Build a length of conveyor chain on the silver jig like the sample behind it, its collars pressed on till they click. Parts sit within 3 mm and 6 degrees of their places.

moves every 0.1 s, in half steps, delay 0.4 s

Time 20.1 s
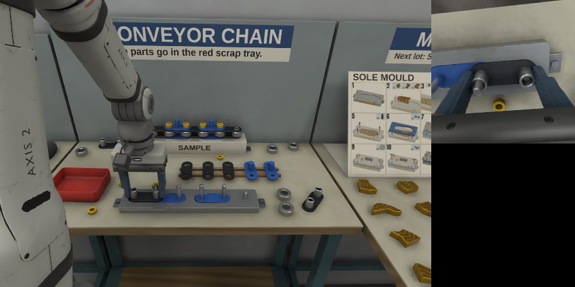C530 R460607373500600500400500498071e457481310

R491444511502500500500
R480438531506498500500
R464452558508498501500
R453476577510496501500
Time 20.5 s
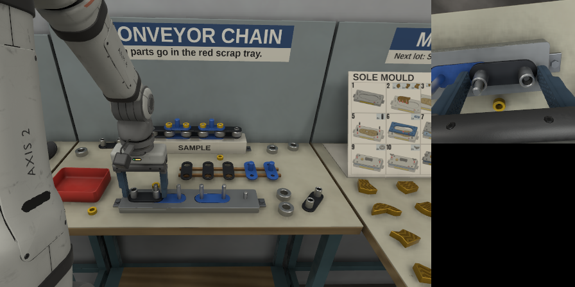C530 R460607373500600500400500498081e457480309

R444498586512496501505
R442508588512498501500
R444512588512498501508
R444514590512496501500
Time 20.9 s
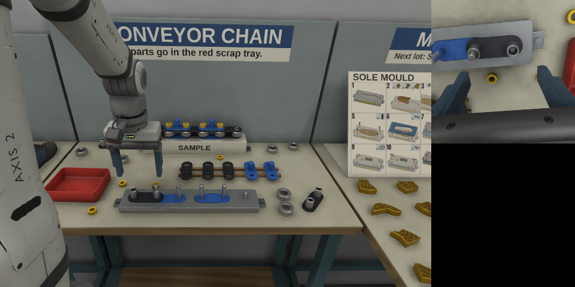C530 R456594380500600504400500497081e455479304

R444516588512496501500
R444518588514496501500
R444518588514496501500
R444518588512498501500
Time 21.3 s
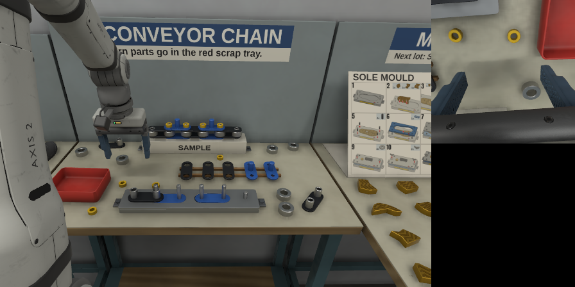C530 R445595397499599511400500495089e452483317

R444518588512498501500
R446518586514496503500
R453516577512496503500
R464510560508498501500
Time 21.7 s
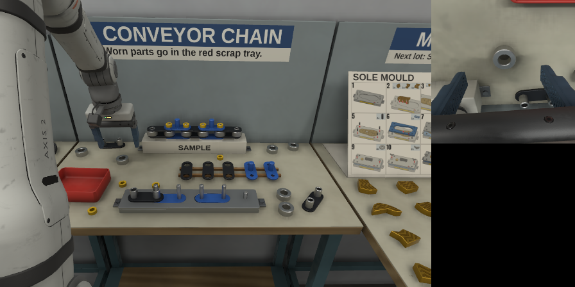C530 R431599418499598520400500492089e447489330

R475506536506498500500
R489502515
hold
hold
